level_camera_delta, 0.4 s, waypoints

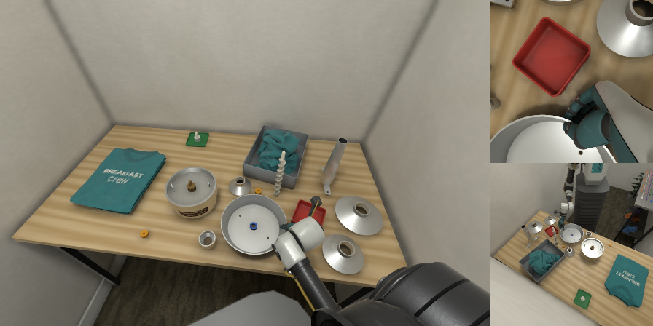R 140 716 367, -54 63 56, 72 69 -8, 0, tips 15 42 122, 20 54 124, 4 57 124, -13 57 121, -28 56 109. Base. Head -23 46. Camera 750, 0 72 70, 100 0 0

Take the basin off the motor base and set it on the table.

R499504500500500500503t500498500i501502500m499503500r500502500l500503500 B500500500 E500500
